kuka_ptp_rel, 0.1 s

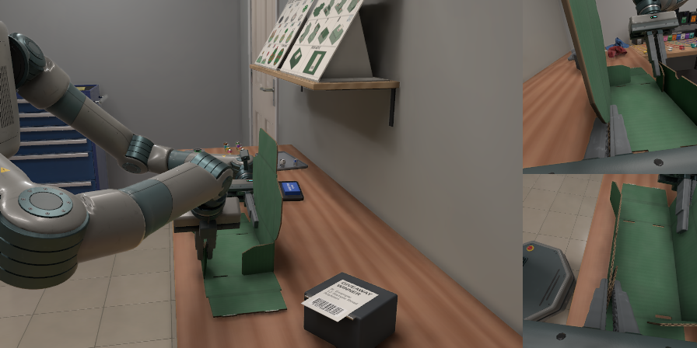R joints 61 34 -77 101 -92 64 -41, 550 -18 849, -11 55 -83, 98 18 -1, 9. L joints 33 34 -32 72 -65 67 -81, 668 162 849, 16 -94 -30, -98 -18 4, 3. Torso joints 733. Base. Camera 666 -987 1298, 1 96 -27, 100 -1 -1

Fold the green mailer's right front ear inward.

R: GRIP(19.9)
L: GRIP(0.7)
